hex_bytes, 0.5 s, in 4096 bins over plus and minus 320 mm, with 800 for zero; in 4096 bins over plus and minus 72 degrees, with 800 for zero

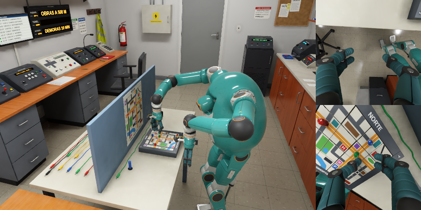R -15 835 1351, 1 100 -1, -59 1 81, 29, tips 0 -25 147, 12 21 147, -12 21 146. L 157 793 981, 1 100 0, 27 0 96, 67, tips 0 43 145, 12 -42 147, -12 -42 147. Base. Camera 910, -1 43 90, 100 1 0

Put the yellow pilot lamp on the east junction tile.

60FAA57E6800800800CA880081A7F3800800800800800800800800800800800800765800800800800800800800800800800800800
